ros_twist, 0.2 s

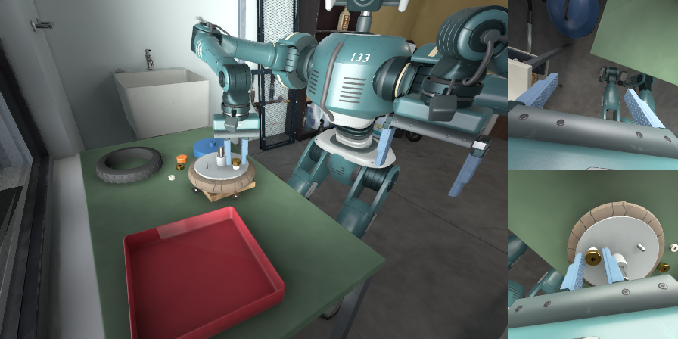R 430 -58 88, 0 -1 -100, 86 -51 0, 30. L 328 320 195, -2 1 -100, -1 -100 -1, 110. Base. Camera 781 415 412, -57 -64 -52, -76 65 3

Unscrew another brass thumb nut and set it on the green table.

right_twist: {linear: {x: 0.000, y: 0.000, z: 0.000}, angular: {x: -0.02, y: -0.01, z: -2.07}}
right_gripper: {position: 0.030}
left_twist: {linear: {x: 0.000, y: 0.000, z: 0.000}, angular: {x: 0.00, y: 0.00, z: 0.00}}
left_gripper: {position: 0.110}
cmd_vel: {linear: {x: 0.000, y: 0.000}, angular: {z: 0.00}}
